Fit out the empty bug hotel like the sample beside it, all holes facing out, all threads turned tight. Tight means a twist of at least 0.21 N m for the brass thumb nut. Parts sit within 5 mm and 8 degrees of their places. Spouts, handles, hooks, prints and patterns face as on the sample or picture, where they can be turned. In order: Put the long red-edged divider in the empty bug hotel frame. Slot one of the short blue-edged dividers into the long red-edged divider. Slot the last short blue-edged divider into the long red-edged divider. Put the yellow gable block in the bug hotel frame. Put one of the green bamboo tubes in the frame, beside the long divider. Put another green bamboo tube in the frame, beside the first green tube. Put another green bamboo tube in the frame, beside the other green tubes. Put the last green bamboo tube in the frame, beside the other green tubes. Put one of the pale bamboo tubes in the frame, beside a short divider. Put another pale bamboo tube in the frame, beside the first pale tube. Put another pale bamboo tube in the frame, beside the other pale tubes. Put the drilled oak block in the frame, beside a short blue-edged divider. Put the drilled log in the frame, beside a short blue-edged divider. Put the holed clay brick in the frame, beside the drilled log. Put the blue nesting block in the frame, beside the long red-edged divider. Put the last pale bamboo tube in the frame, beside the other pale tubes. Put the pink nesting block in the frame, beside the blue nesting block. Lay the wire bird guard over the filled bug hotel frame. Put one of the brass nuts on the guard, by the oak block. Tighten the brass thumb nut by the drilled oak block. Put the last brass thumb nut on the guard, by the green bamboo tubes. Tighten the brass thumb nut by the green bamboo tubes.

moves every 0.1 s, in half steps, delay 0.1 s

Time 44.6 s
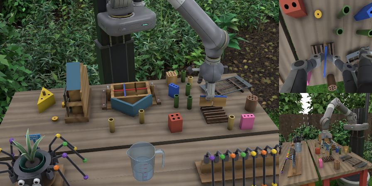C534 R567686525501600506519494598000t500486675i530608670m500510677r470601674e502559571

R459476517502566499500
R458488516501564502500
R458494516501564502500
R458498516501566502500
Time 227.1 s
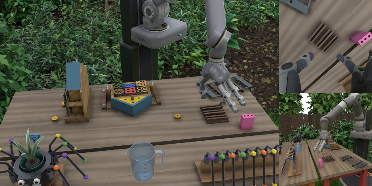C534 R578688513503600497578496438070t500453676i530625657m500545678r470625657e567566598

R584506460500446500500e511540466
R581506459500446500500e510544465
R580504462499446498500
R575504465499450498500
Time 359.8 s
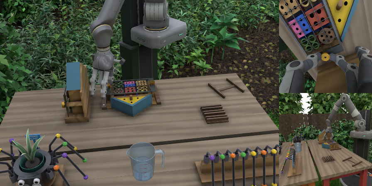C534 R452691558500600500464500407023t500476675i530598675m500522678r470595677e502548601

R501500502500422500500t500497500m500502500
R500500500500402500500t500496500m500502500
R500500500500394500500m500502500
R500500500500394500500t500499500i500505498m500503500r500506497
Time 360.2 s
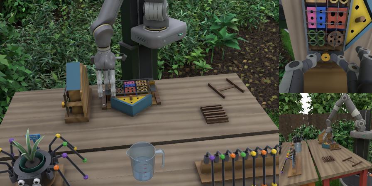C534 R453691558500600500527500404029t500473675i530598675m500525678r470595677e496547605

R500500500500394500500t500499500i500511494r500512493
R500500500500394500500
R500500500500394500500r500507496
R500500500501392502500i500510493r500510494
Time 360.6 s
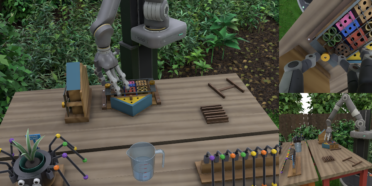C534 R453691558500600500589500455033t500471675i530608670m500527678r470605671e491546609

R500500500501392502500t500499500i500512491r500512492
R500500500502398499500i500511491r500512491e482500509
R500500500502416499500i500507495r500509493
R500500500500438500500i500504497
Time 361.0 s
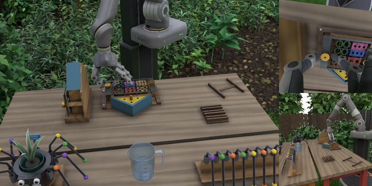C534 R452691558500600500595500533034t500471675i530620661m500527678r470618662e487546612

R500500500500468500500i500502498r500504497
Ri500501499r500503498
R500500500500500500500r500502498
Ri500503497r500501499
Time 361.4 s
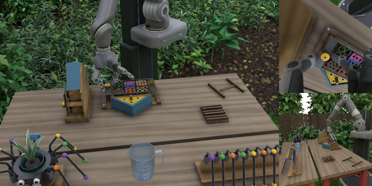C534 R452691558499600500585500552034t500470675i530620661m500527678r470624657e486546612

Rt500503500i500504496m500496500
Rt500504500m500495500
R502500499500502500500m500495500
R500498500t500504500m500496500
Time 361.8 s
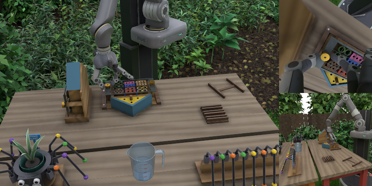C534 R452691558499600500585500552028t500473675i530620661m500524678r470621660e486546612

R500498500499502498500t500499500m500499499
Rt500505499i500503498m500491497r500502498
R500500500500506500500t500510497i500499501m500483494r500498502
R500500500500524500500t500514495i500494505m500479492r500494505
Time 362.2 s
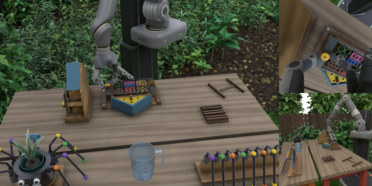C534 R453691558500600500586500550023t500474676i530621660m500521678r470621661e486546613

R499498498500548500500i500492506r500492506
R499498498500576500500t500514495i500491507m500480492r500492506
R500498500500596500500i500493505r500494504
R498498501500604500500i500493505r500494504
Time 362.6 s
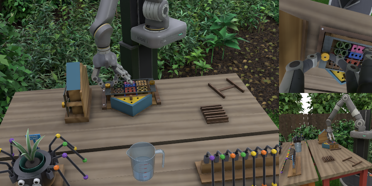C534 R453691558500600500600500507021t500476675i530613667m500520677r470612667e489546610

R498498501500608500500i500496502r500494504
R500498500500608500500i500497502r500494503
R500498500500606500500
R501498502500606500500i500496502m500479492r500497502
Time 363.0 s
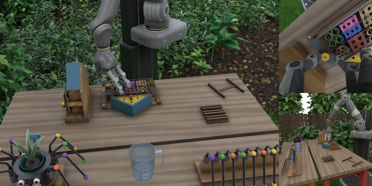C534 R452691558500600500572499431021t500476675i530607671m500520677r470604672e494546606

R499498503500608500500i500498501r500494503
R501498502502606499500i500498501r500495503
R501498502502602499500i500497502r500498501
R501498502500584500500r500498501
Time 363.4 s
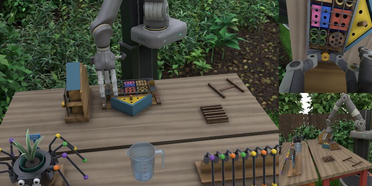C534 R452691558501600500498500400021t500476675i530604672m500520678r470599675e500547602

R501498502500560500500
R501498502500530500500i500500499r500499500
R501498502500508500500
Rt500512496i500499500r500499500
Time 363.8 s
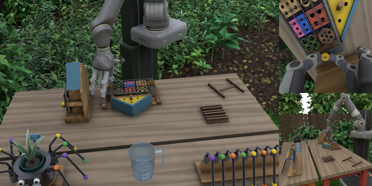C534 R452691558500600499461499408021t500476675i530601674m500520678r470598675e502548601

Ri500495502r500497501
Rt500509497i500496502m500484494r500498501
R501498502503500501500t500503499i500501500m500494498r500501500
R501498502503496501500t500499500i500504498m500501500r500502499
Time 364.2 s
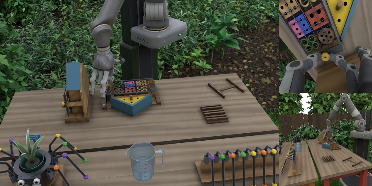C534 R452691558500600500460500408022t500476675i530599675m500521678r470596676e502548601

R501498502501476502500t500498500m500502500
R501500502500450500500t500497500i500501499m500503500
R500500500500422500500t500496500m500503500
R500500500500402500500
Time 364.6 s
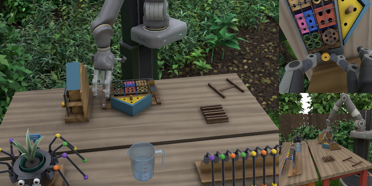C534 R452691558500600500496500400029t500473675i530601673m500525678r470597675e500547603

R500500500502394499500t500499500i500506497m500502500r500507497
R500500500500394500500t500499500i500514492r500515491
R500500500500394500500i500516489r500518489
R500498500500392500500i500512491m500501500r500516489
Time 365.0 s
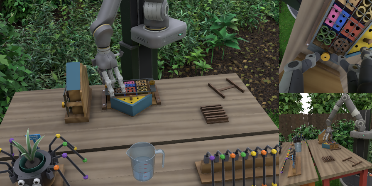C534 R453691558500600500571500430032t500471675i530614666m500527678r470611668e494546607

R500498500500394500500i500510492r500512491
R500500500500394500500i500507494r500508493
R500500500500394500500
R500500500500398500500i500501499
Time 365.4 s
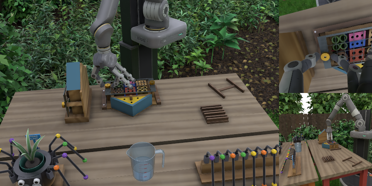C534 R452691558499600500600501505033t500471675i530621660m500527678r470623658e488546611

R500500500500414500500
R500500500500438500500
R500500500500468500500i500504496
hold
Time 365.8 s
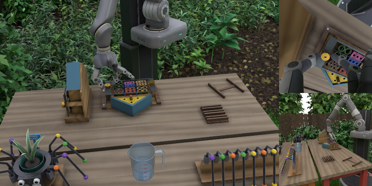C534 R452691558499600500585501552033t500471675i530622659m500527678r470624657e485546613

R500500500500500500500
Ri500504496
Rt500503501i500503497m500495500
Rt500504501
R500500500502502499500t500504500m500495500
Rt500502499m500497499
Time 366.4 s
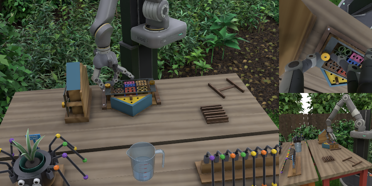C534 R452691558500600500585500552027t500474676i530621660m500524678r470624657e485546613

R500500500500502500500t500507498i500502498m500489497r500497503
Rt500512496i500498502m500482493r500493506
R500500500500506500500t500514495i500494505m500478491r500493506
R500500500500524500500i500493506r500492506
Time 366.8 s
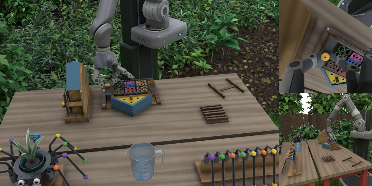C534 R452691558500600500586500550023t500476676i530619662m500521678r470620661e485546613

R500500500500548500500t500514495i500492506m500479492r500492506
R500500500500576500500i500494504r500492506
R500498500500598500500i500495503r500492505
R500498500500604500500i500496503r500492505
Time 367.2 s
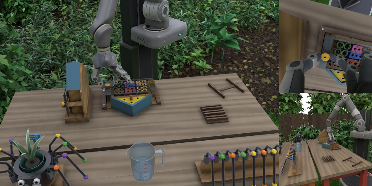C534 R452691558500600500600500506021t500476675i530610669m500521677r470611668e488546610

R500500500500606500500i500494503r500492505
R500500500501608502500i500496502r500492504
R500498500501608502500i500500499r500495503
R500498500500606500500
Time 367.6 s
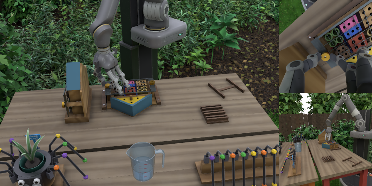C534 R452691558500600501572500431021t500476675i530600675m500521677r470600674e494546606

R501500502500606500500r500497501
R501500502500606500500r500498500e533506478
R501498502500602500500
R501498502501584502500r500497501
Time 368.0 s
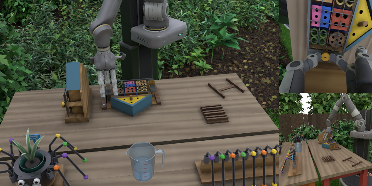C534 R452691558501600500497500400021t500476675i530601674m500521678r470597675e500548602

R500500500503560501500
R500498500500532500500
hold
hold
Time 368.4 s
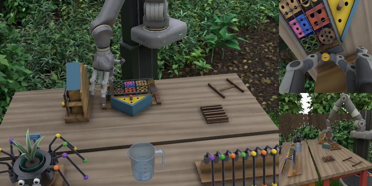C534 R452691558500600500460500408021t500477675i530601674m500521678r470595676e503548600

Rt500510497i500505497m500484494
R501498502500496500500t500503499i500502499m500494498
R501500502500476500500t500499500i500500501m500501500
R501500502500450500500t500498500m500502500
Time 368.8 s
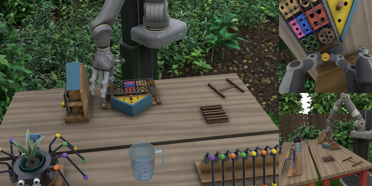C534 R452691558500600500464500407023t500476675i530603674m500522678r470595676e502548601

R500500500500422500500t500497500m500502500
R500500500500402500500t500496500i500501500m500502500
R498500501500396500500i500505497m500503500r500506497
R498500501500394500500i500510494r500514493
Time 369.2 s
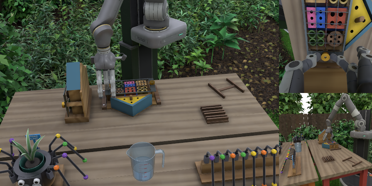C534 R452691558500600500527500404030t500472676i530602674m500525678r470595676e497547605

R500500500500394500500i500513491r500516491
R500500500498392501500r500513492
R500500500498392501500i500506495r500508495
R500498500500394500500i500507495r500509494
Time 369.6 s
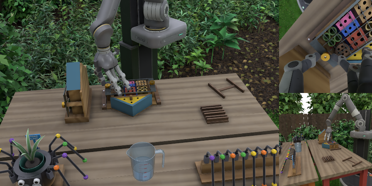C534 R452691558500600499590500455033t500471676i530614666m500527678r470612667e491546609

R500500500500394500500t500499500i500507494r500509493
R500500500500398500500i500507494r500507494
R500500500500416500500i500505496r500505495
R500500500500438500500r500504497
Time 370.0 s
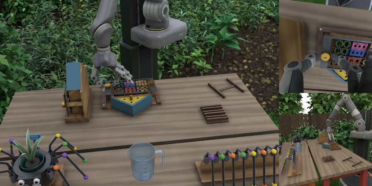C534 R452691558500600499595500533033t500470676i530622659m500527678r470621660e486546613

R500500500500468500500i500501499
R500500500500492500500
hold
Ri500501499
